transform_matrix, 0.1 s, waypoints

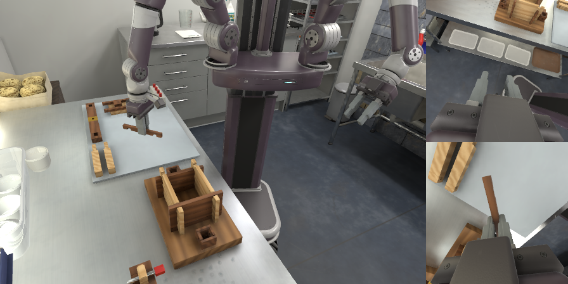R 265 -471 137, 0 0 -100, -93 38 0, 11. L 396 205 273, 31 -59 -75, -89 -46 0, 36. Base. Camera 1088 -285 673, -81 7 -58, 5 100 4
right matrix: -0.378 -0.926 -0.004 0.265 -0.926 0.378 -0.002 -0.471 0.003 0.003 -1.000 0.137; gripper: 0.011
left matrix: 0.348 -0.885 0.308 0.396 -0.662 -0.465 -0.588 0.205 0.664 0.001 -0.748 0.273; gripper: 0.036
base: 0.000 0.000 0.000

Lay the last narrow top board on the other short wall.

right matrix: -0.126 -0.992 0.003 0.330 -0.992 0.126 0.012 -0.422 -0.012 -0.002 -1.000 0.152; gripper: 0.000
left matrix: 0.349 -0.889 0.298 0.396 -0.668 -0.459 -0.586 0.205 0.657 0.005 -0.754 0.273
